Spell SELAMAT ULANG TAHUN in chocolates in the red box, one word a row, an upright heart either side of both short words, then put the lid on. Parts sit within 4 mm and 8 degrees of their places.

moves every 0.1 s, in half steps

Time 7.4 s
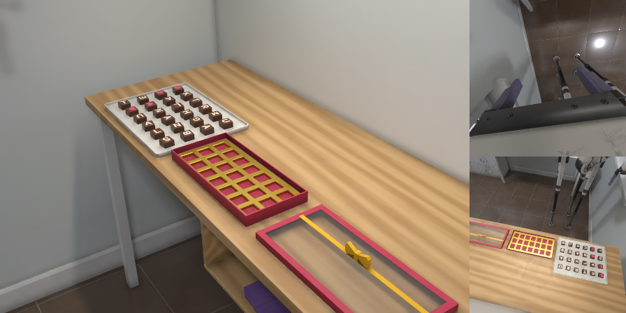C530 R332599581499600500562500421110e252568552

hold
B503498499
B512495497
B524489493
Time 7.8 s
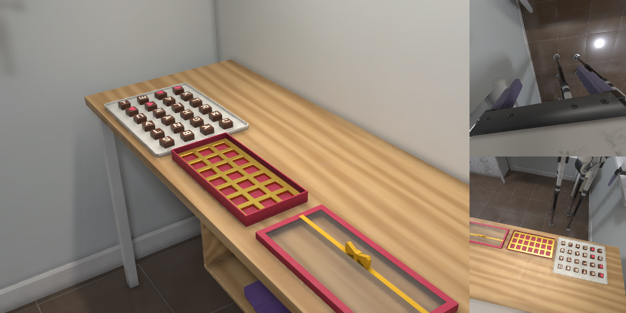C530 R335599581499600500561500421110e254568553

B536483489
B545478486
B553474484
B558471482
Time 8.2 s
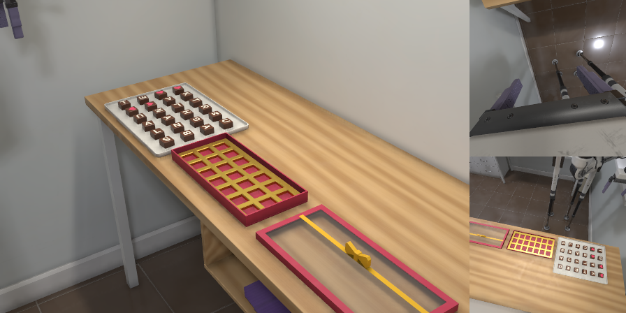C530 R360599583499600500558500419110e275568558

B561470481
B561470481
B559472482
B554474484
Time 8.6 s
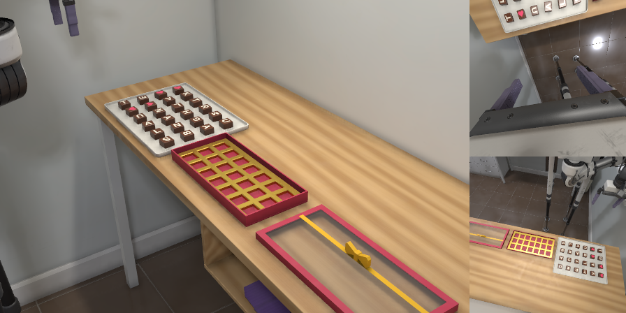C530 R393599584499600500554500416110e307568563

B546478486
B536482489
B525488492
B514493496
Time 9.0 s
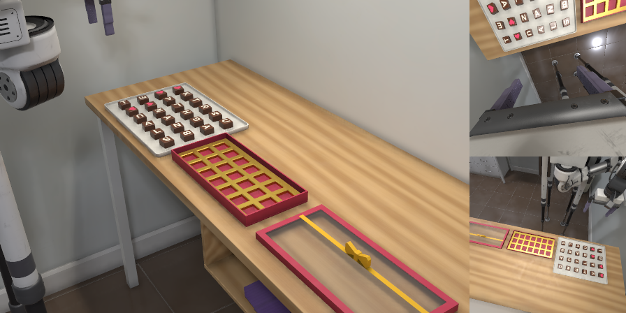C530 R412599583499600500551500414110e327568565

hold
hold
hold
hold
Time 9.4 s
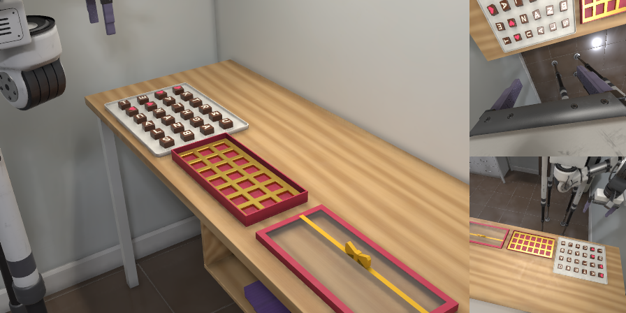C530 R412599583499600500551500414110e329568566

hold
hold
R501504499500500500460
R511520497500498500460
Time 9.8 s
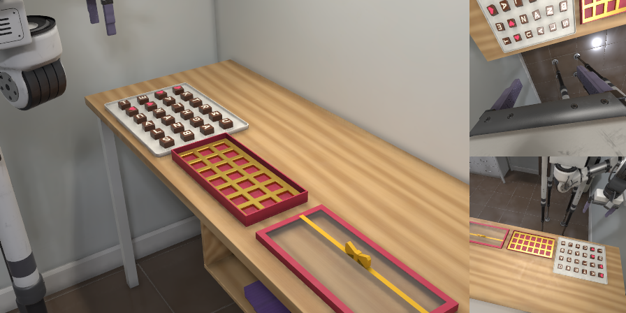C530 R412600583499600500551500414110e329568566

R522542493500498500460
R535570488500496500460
R543590485500496500460e518514527
R551604482500494500466e526514534
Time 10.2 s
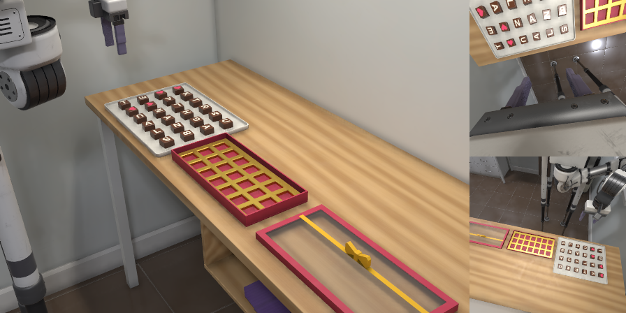C530 R420615581499600500554500416070e331570570

R556608480500494500500e536518543
R557612481500494497500e543524547
R557612481500494497500e549526550
R556612480500494497500e556530551
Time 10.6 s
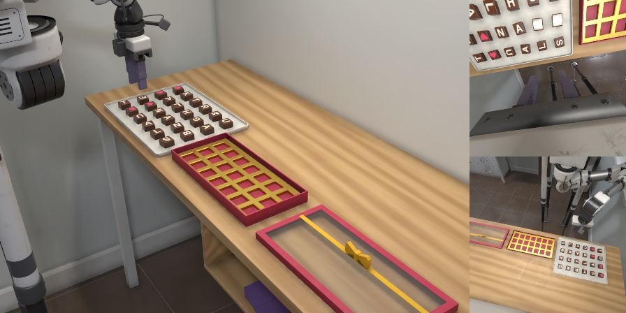C530 R431637577499600499558500418042e340574579

R556612480500494500500
R554608482501494499500
R550600483501494499500
R540580485e554538535
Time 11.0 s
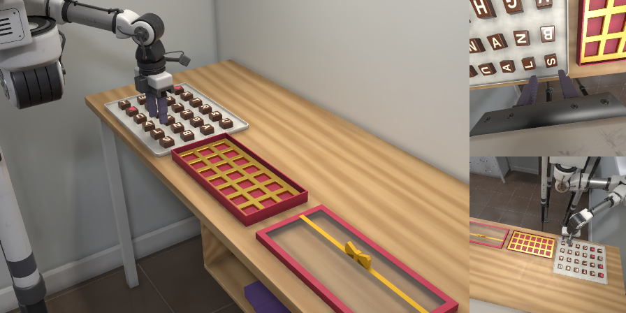C530 R442659573499600500561500421042e354583590

R531558490500496500500e542522525
R515530495e522510512
hold
hold
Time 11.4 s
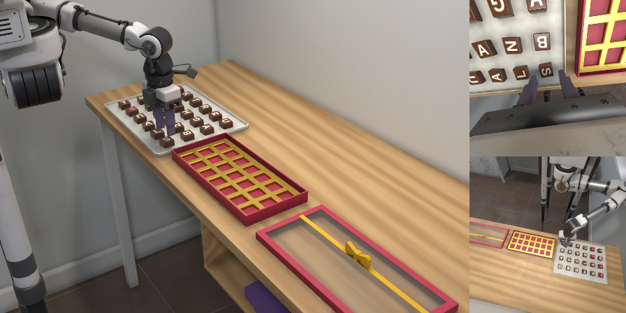C530 R445664572499600500562500421042e360586593

hold
hold
hold
R500520503500504500500
R500540506500506500500
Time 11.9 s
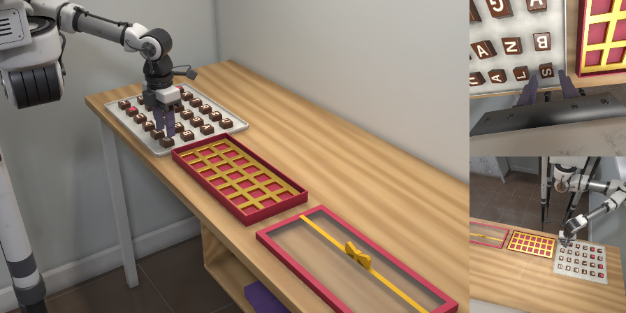C530 R444667573499600500561500421042e359587593

R500544506
R500532503500502500485
R500516500
R501508501
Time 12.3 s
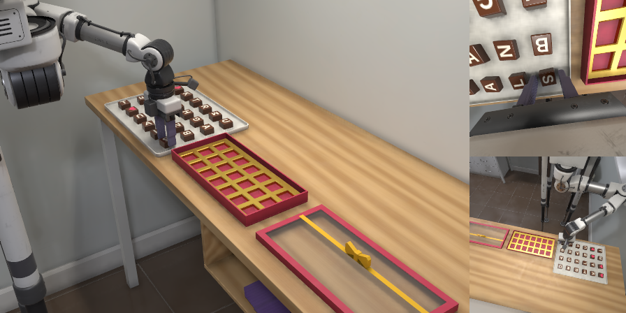C530 R445672573499600500560500420042e360591594

hold
hold
hold
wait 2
R499480499
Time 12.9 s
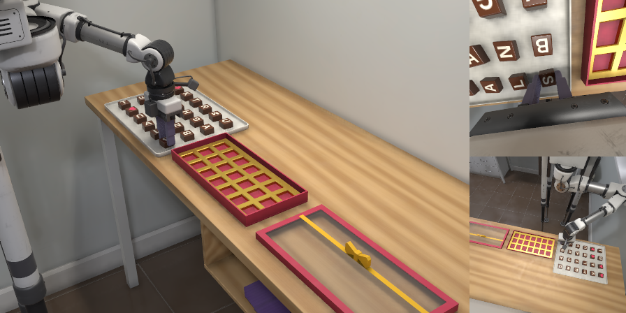C530 R445673573499600500560500420029e360591594

R501460499500498500500
R514452496501484499500
R528458493500466500500e523478507
R546470488500446500500e549478514
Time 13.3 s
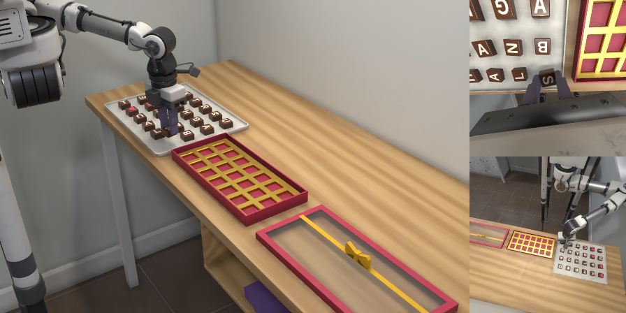C530 R448664572500600500571500430029e362587594

R562482486499430499500e570484518
R571494484499418499500
R574502483497412500500
R574506481499410501500
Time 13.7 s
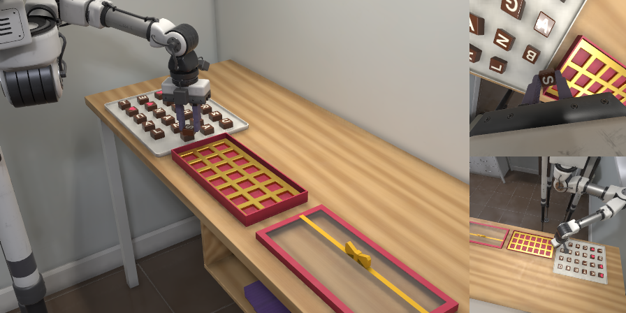C530 R462663569500600500598500480029e377586598

R574508481500410500500e588502510
R573510482500412500500e581500506
R569512484499418499500
R556514486499434499500
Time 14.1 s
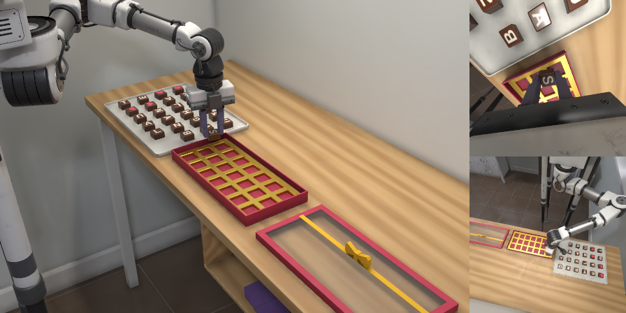C530 R477665565500600499592501538029e394587599

R539516489501452499500
R521510495501474499500
R507504498
hold
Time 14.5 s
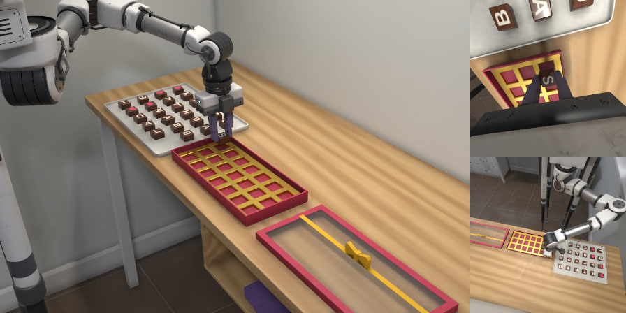C530 R481667565500600500585500553029e400589599

hold
hold
R497504506
R495510512
R496518510
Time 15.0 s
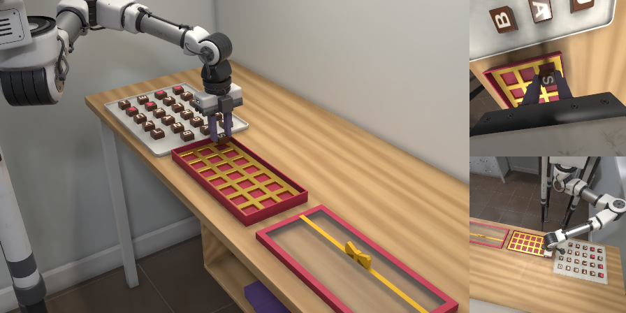C530 R480668566500600500585500552029e399589600

R499520504
R500518500
R500516500
R500512500e503500500
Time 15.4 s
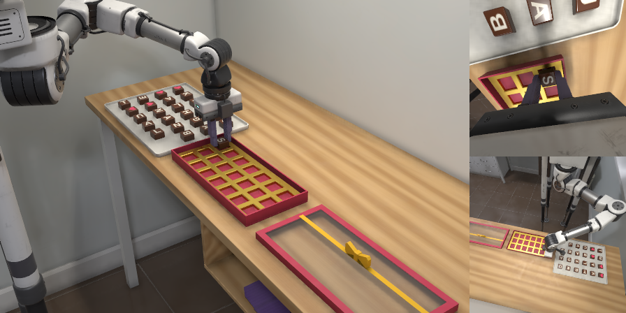C530 R480671566500600500585500552029e399592600

R500510500500500500506
hold
hold
hold
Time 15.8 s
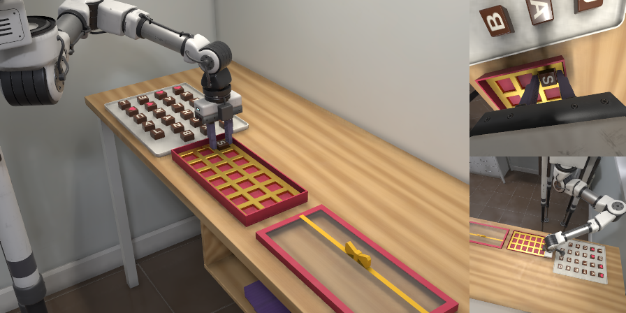C530 R480673566500600500585500552035e399591600

hold
hold
R500480500
R497460503
R487452518
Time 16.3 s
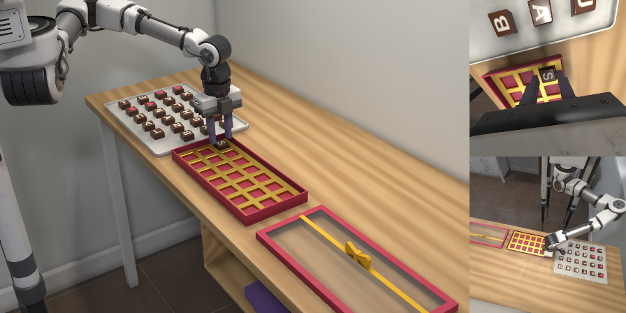C530 R480668566500600500585500552035e399590600

R471460538500502500507
R451470563e430478496
R438480581500502500500e415482493
R427490593500504500500e405492489
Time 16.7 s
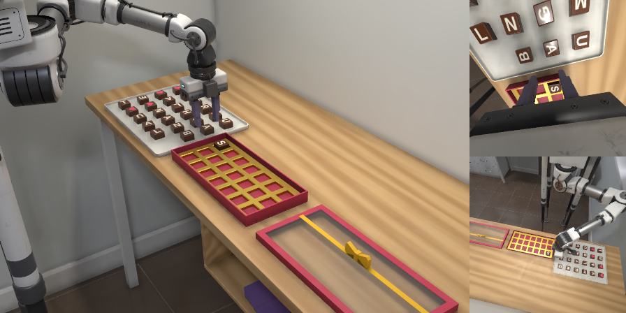C530 R469662580500600500586500551042e385585599

R423498597e406498485
R422500599501504501500
R422500599501504501500
R422500599501504501500e425504478
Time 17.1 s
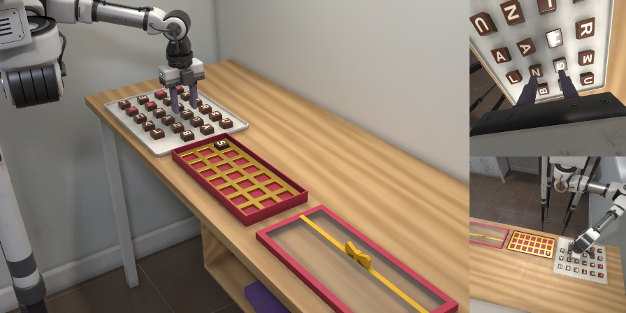C530 R453662600500600500588500548042e367586596

R422500602500504500500e437502478
R422500602501504501500e444504479
R422502599501504501500e451506480
R422504599501504501500e459508482
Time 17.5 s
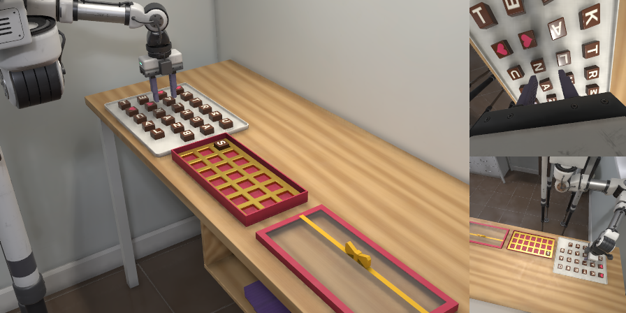C530 R438662620500600500589500546042e355587591

R422506599500504500500e470508486
R424510596500504500500
R430514590
R444518571501502501500
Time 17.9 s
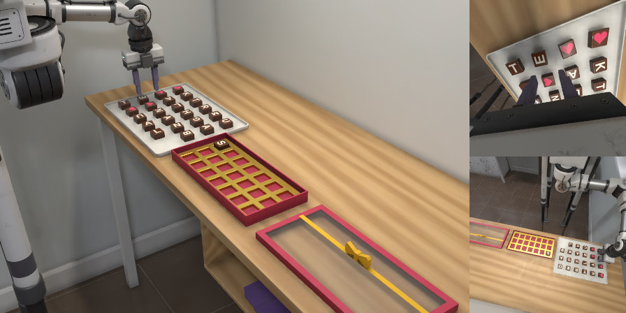C530 R423664639500600499590500544042e349590589

R459518552501502501500
R477512528
hold
hold
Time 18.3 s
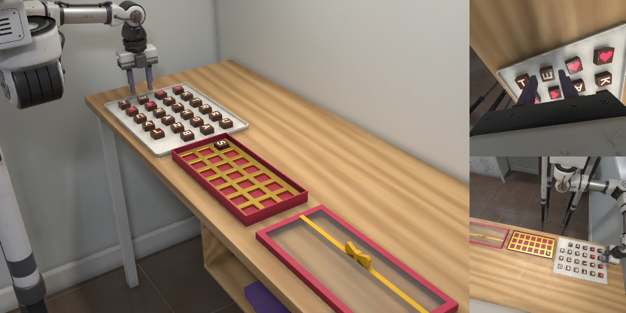C530 R419666644500600500590500543042e349593589

hold
R503514494e499498499
R501528490e500502500
R502532491e501510501
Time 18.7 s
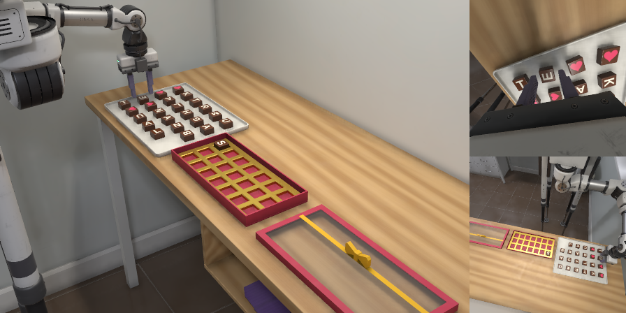C530 R419670643500600500590500543042e349593589

R501526496500500500485
R501516499
R500508500
R500504500
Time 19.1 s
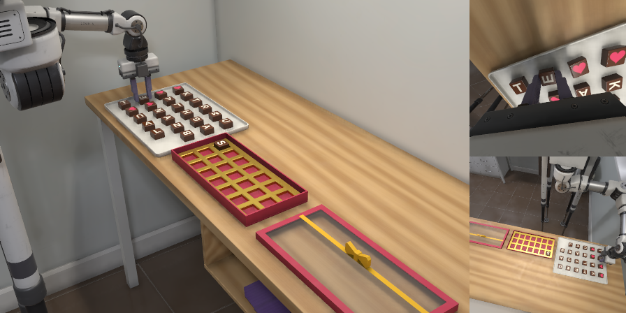C530 R419673642500600500590500543029e349595589

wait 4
R500482500
R503462497500504500500
R512452484500516500500
R524458468500532500500
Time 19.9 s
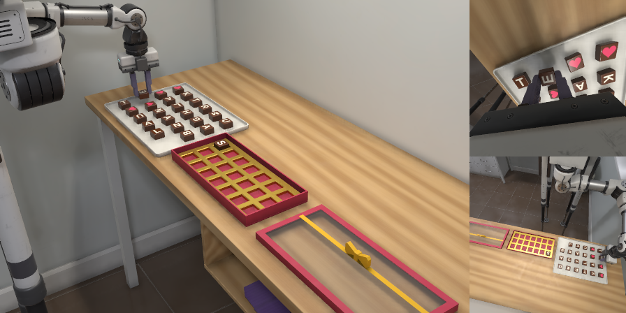C530 R420667641500600500592500539029e349592589

R543468447500554500500e503480500
R556480429500570500500e510482504
R565488419500582500500e519488509
R568496413500586500500e520496510
